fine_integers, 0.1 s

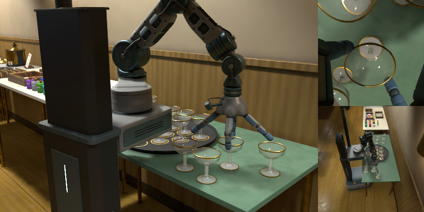R 279 -257 809, -1 0 -100, 94 34 0, 82, tips 0 -52 158, 130 0 132, 0 49 158, -130 0 132. Base. Camera -729 -753 1227, 75 61 -26, 62 -78 -2
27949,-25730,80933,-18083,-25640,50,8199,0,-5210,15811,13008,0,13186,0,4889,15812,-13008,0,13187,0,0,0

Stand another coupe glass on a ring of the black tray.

28564,-24582,83626,-18079,-25641,40,6699,0,-4785,15759,13038,0,13172,0,4134,15677,-13040,0,13170,12,0,1
